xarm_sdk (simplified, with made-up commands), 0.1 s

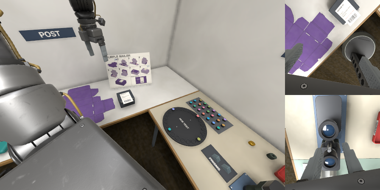R 372 -384 1068, 1 0 -100, 96 -29 1, 38. L 370 529 1269, 0 0 -100, 0 -100 0, 110. Base. Head 37 44. Camera 114 50 1464, 58 44 -69, 60 -80 0
right.set_servo_cartesian([372.0, -384.4, 1068.1, 179.6, -0.2, 73.4])
right.set_gripper_position(292)
left.set_servo_cartesian([370.4, 528.8, 1269.3, 180.0, 0.0, 0.0])
left.set_gripper_position(850)
base.move(0.0, 0.0, 0.0)
head.move(37.1, 43.8)

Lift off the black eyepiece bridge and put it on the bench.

right.set_servo_cartesian([366.1, -382.8, 1040.0, 180.3, -0.1, 61.4])
left.set_servo_cartesian([371.6, 529.0, 1268.8, 180.0, 0.0, 0.0])
